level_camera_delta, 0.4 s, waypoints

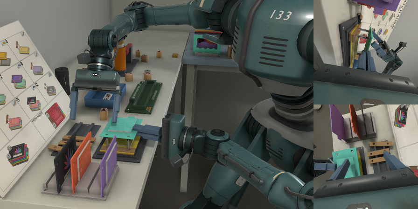R -158 430 860, -7 82 -56, -99 0 12, 100. L -41 461 846, -94 1 35, 0 -100 3, 2. Base. Camera 517, 1 42 91, 100 -2 0

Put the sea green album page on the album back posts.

R457519517500498500500 L500516500499500494498 B500500500
